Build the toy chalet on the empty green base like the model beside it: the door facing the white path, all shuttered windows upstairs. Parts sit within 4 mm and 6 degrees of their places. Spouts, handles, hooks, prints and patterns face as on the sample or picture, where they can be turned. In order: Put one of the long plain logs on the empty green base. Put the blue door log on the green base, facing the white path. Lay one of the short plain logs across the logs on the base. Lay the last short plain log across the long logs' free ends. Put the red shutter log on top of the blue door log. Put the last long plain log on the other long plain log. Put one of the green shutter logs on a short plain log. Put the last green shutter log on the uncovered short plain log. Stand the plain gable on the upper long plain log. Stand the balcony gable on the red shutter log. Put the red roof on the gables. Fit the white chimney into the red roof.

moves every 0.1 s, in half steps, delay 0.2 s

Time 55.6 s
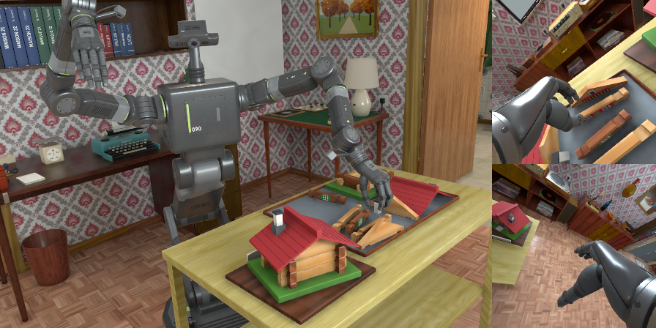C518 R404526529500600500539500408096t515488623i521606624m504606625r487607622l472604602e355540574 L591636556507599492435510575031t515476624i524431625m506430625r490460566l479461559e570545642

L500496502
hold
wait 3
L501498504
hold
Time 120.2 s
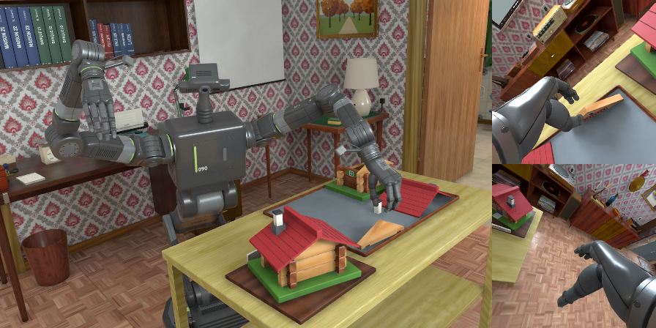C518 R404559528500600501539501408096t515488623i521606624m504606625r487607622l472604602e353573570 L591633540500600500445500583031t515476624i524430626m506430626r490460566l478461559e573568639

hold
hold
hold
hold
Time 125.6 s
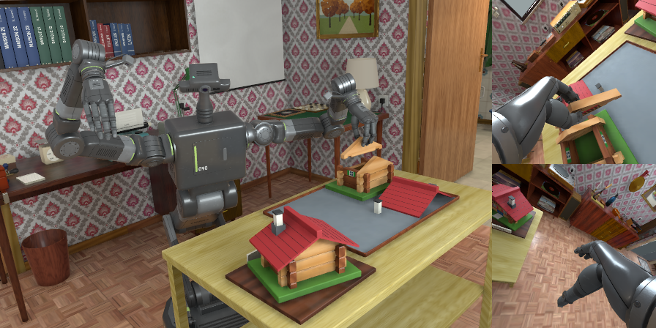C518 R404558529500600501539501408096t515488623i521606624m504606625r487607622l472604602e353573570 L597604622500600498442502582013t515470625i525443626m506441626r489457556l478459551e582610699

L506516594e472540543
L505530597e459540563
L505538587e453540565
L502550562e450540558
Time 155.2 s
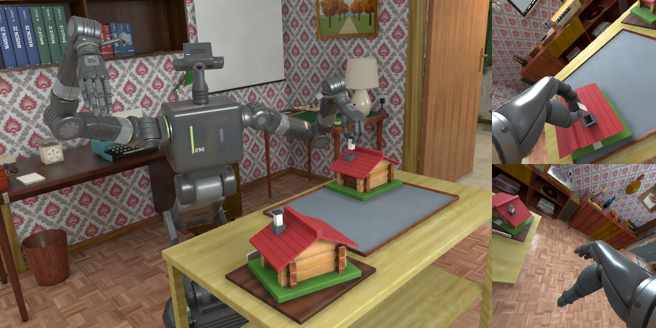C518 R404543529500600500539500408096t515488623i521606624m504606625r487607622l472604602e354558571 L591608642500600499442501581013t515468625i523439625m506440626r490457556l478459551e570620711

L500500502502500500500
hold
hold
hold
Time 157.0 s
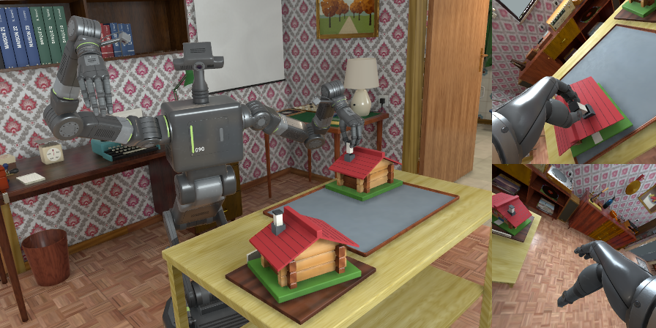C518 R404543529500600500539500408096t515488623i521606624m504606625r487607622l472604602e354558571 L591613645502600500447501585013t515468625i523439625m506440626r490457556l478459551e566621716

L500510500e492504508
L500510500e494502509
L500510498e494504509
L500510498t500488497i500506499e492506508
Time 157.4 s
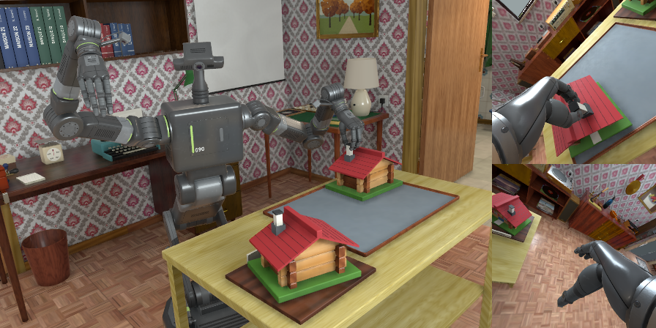C518 R404543529500600500539500408096t515488623i521606624m504606625r487607622l472604602e354558571 L591615645502600500447501585013t515468625i523439625m506440626r490457556l478459551e564622718

L500508500e494500507
hold
hold
hold
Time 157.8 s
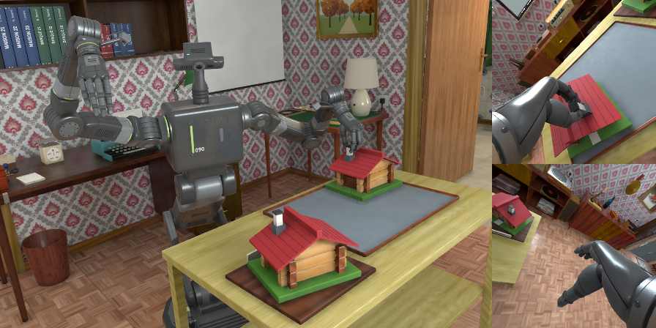C518 R404543529500600500539500408096t515488623i521606624m504606625r487607622l472604602e354558571 L591617645502600500447501585013t515468625i524439626m506440626r490457556l478459551e563622720

hold
Lt500493498i500503499m500504498
Lt500499500i500501500m500501500
Lt500501500i500499500m500499500
Lt500501500i500498500m500499500
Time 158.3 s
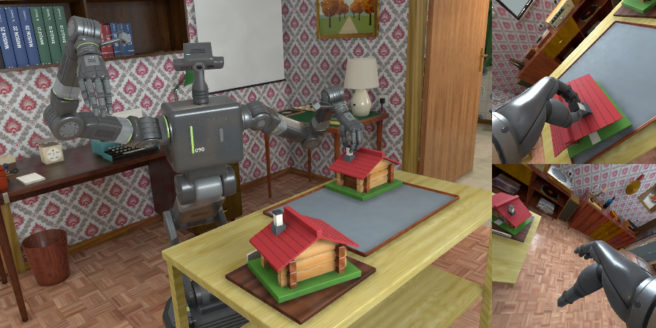C518 R404543529500600500539500408096t515488623i521606624m504606625r487607622l472604602e354558571 L591617645502600500447501585014t515468625i524439626m507440626r490457556l478459551e563622720

Lt500502500i500497500m500498500
Lt500503500i500497500m500497500
Lt500507500i500493500m500492500r500501502l501501502
L500496498t500507499i500493499m500491499r500502506l501502505
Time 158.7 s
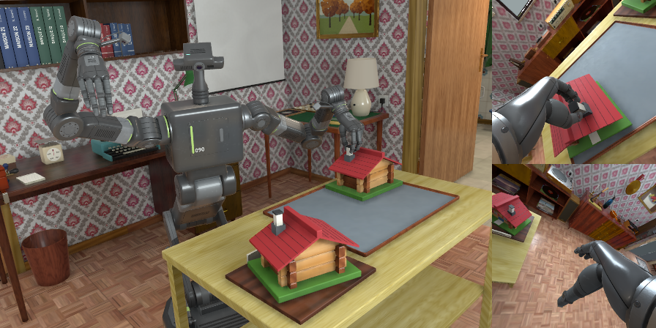C518 R404543529500600500539500408096t515488623i521606624m504606625r487607622l472604602e354558571 L591617645502600500447501585019t515471625i524436626m507438626r490457556l478459551e563622720

L500486498t500504499m500494499r500501505l500501504
L500474500r500501503l500501502
L502456500r500500502l500500502
L505440503
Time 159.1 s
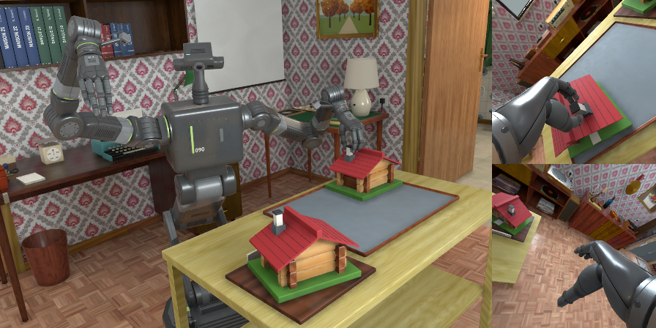C518 R404543529500600500539500408096t515488623i521606624m504606625r487607622l472604602e354558571 L591616645502600500447501585033t515477624i524429625m507429625r490459561l478460555e563622720

L522426511r500500502
L538422521r500500502l500500502
L559432532500500502500
L571450541r500500502
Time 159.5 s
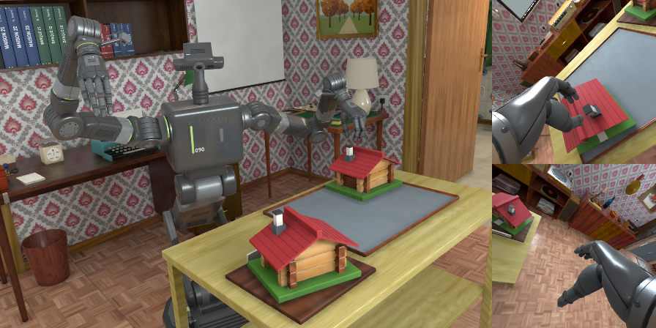C518 R404543529500600500539500408096t515488623i521606624m504606625r487607622l472604602e354558571 L594603647502600500447501585033t515477624i524429625m507429625r490459563l478460557e569615717

L582470547l501500501
L586486548500500500500
L586498548r500501501
L582504547502500500500
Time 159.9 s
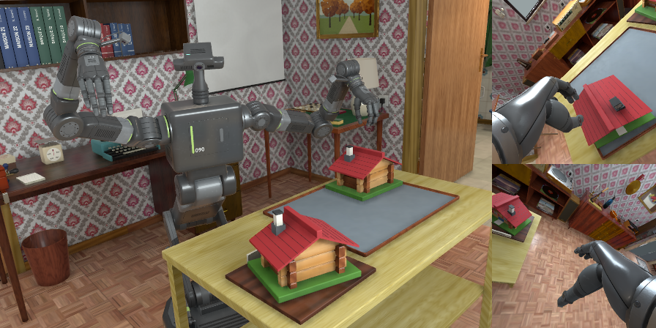C518 R404543529500600500539500408096t515488623i521606624m504606625r487607622l472604602e354558571 L610594655501600500447501585033t515477624i524429625m507429625r490459565l479461559e573608714

L573508541e503482503
L560510532
L538512521
L522512513
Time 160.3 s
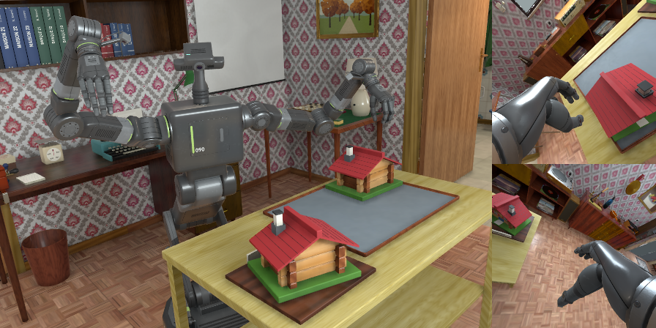C518 R404543529500600500539500408096t515488623i521606624m504606625r487607622l472604602e354558571 L626595665500600500447500585033t515477624i524429625m507429625r490460566l479461559e574605714

L509508506500500500500
hold
hold
hold
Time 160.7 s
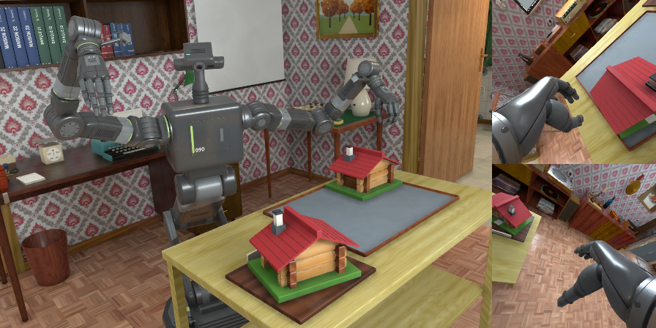C518 R404543529500600500539500408096t515488623i521606624m504606625r487607622l472604602e354558571 L631598667500600500447500585033t515477624i524429625m507429625r490460566l479461559e574604714

hold
hold
hold
hold
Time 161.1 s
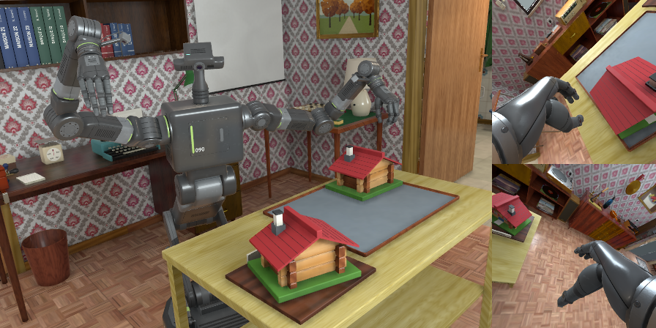C518 R404543529500600500539500408096t515488623i521606624m504606625r487607622l472604602e354558571 L630598667500600500447500585033t515477624i524429625m507429625r490460566l479461559e574604714

hold
hold
hold
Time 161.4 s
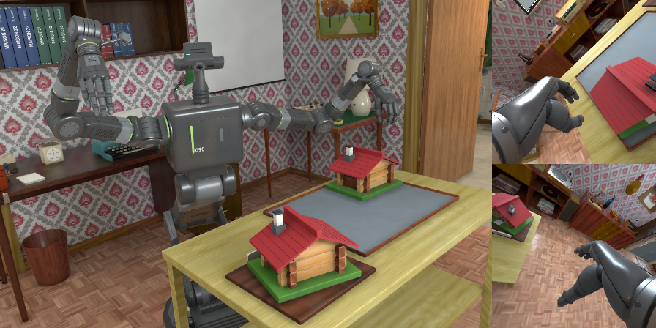C518 R404543529500600500539500408096t515488623i521606624m504606625r487607622l472604602e354558571 L630598667500600500447500585033t515477624i524429625m507429625r490460566l479461559e574604714

hold
hold
hold
hold
L498496498
hold
hold
L498498500
done
